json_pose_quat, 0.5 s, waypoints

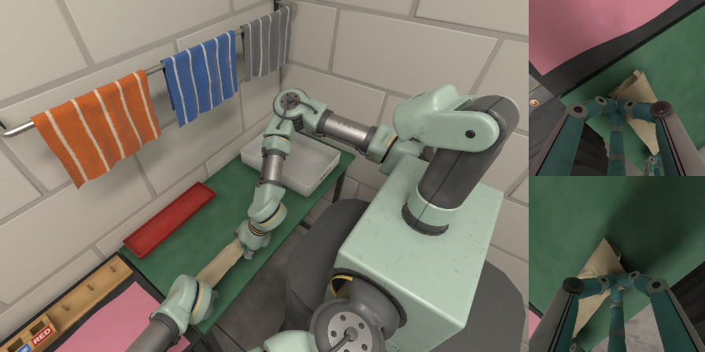R 389 57 848, 31 7 -95, -95 -7 -31, 1, tips 0 -8 143, 8 5 144, -7 4 144. L 382 261 847, 31 -16 -94, 95 5 30, 0, tips 0 9 143, 5 -5 143, -8 -5 143. Base. Camera 49 362 1625, 45 -53 -72, -78 -62 -3
{"right": {"position": [0.389, 0.057, 0.848], "rotation": [0.130, -0.725, 0.670, -0.092], "gripper": 0.001, "thumb": [0.000, -0.008, 0.143], "index": [0.008, 0.005, 0.144], "middle": [-0.007, 0.004, 0.144]}, "left": {"position": [0.382, 0.261, 0.847], "rotation": [0.169, 0.686, 0.706, 0.050], "gripper": 0.000, "thumb": [0.000, 0.009, 0.143], "index": [0.005, -0.005, 0.143], "middle": [-0.008, -0.005, 0.143]}, "base": [0.000, 0.000, 0.000]}

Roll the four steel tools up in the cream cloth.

{"right": {"position": [0.387, 0.056, 0.836], "rotation": [0.123, -0.726, 0.671, -0.084], "gripper": 0.030, "thumb": [0.000, 0.015, 0.126], "index": [-0.023, -0.013, 0.115], "middle": [0.024, -0.014, 0.114]}, "left": {"position": [0.380, 0.262, 0.835], "rotation": [0.163, 0.689, 0.705, 0.038], "gripper": 0.028, "thumb": [0.000, -0.014, 0.127], "index": [-0.023, 0.013, 0.116], "middle": [0.022, 0.013, 0.115]}}
